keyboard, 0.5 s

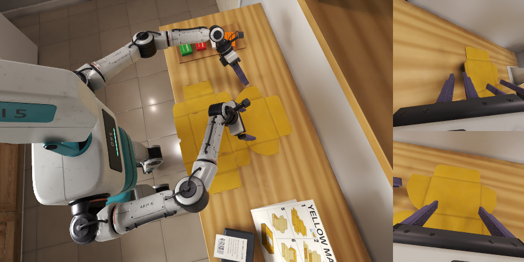R 156 941 345, 51 85 13, 24 0 -97, 128. L 158 947 565, 51 71 -48, 19 -64 -75, 26. Base. Camera 1852, -7 94 32, 100 8 0

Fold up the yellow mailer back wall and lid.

R> a105 r8 s13 i1 l6 L> d1 r6 s5 k11 q1 l3
